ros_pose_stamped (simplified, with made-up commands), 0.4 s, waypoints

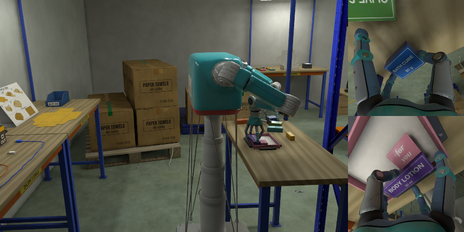R 235 -37 41, -1 0 -100, -100 0 1, 43, tips 0 -28 124, 76 0 122, 0 29 124, -77 0 122. L 477 387 35, -2 11 -99, -98 -22 0, 63, tips 0 38 123, 89 0 115, 0 -38 123, -88 0 116. Base. Camera -271 -1763 660, 3 96 -27, 100 -4 -3
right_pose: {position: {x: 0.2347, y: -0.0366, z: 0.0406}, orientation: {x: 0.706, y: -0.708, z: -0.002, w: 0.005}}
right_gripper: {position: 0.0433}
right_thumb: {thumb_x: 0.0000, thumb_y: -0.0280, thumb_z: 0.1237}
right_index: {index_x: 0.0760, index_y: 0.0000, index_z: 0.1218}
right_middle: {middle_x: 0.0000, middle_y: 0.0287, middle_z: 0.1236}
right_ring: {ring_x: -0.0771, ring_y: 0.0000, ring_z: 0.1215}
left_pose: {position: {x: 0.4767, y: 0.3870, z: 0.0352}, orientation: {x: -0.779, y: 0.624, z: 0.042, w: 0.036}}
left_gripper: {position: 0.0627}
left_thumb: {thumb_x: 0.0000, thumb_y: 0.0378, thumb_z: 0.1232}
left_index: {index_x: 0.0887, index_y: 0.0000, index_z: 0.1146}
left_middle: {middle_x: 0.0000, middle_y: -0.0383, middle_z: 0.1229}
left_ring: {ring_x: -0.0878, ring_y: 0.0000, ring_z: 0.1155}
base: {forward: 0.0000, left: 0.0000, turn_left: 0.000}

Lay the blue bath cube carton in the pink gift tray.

right_pose: {position: {x: 0.2443, y: -0.0469, z: 0.0906}, orientation: {x: 0.759, y: -0.651, z: 0.006, w: 0.012}}
right_gripper: {position: 0.0933}
right_thumb: {thumb_x: 0.0000, thumb_y: -0.0537, thumb_z: 0.1233}
right_index: {index_x: 0.0933, index_y: 0.0000, index_z: 0.1113}
right_middle: {middle_x: 0.0000, middle_y: 0.0539, middle_z: 0.1233}
right_ring: {ring_x: -0.0918, ring_y: 0.0000, ring_z: 0.1122}
left_pose: {position: {x: 0.4656, y: 0.3574, z: 0.0752}, orientation: {x: -0.820, y: 0.570, z: 0.038, w: 0.032}}
left_gripper: {position: 0.0492}
left_thumb: {thumb_x: 0.0000, thumb_y: 0.0271, thumb_z: 0.1212}
left_index: {index_x: 0.0824, index_y: 0.0000, index_z: 0.1186}
left_middle: {middle_x: 0.0000, middle_y: -0.0235, middle_z: 0.1199}
left_ring: {ring_x: -0.0849, ring_y: 0.0000, ring_z: 0.1177}
